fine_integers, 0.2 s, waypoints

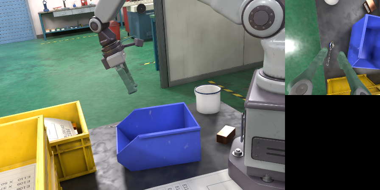R 438 -127 916, -30 -13 -95, -43 90 1, 30. Camera 24 579 1208, 44 -82 -37, -90 -43 -11
43825,-12724,91626,6188,-27459,917,3031

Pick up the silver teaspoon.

46153,-11529,87522,6511,-27312,1117,3031
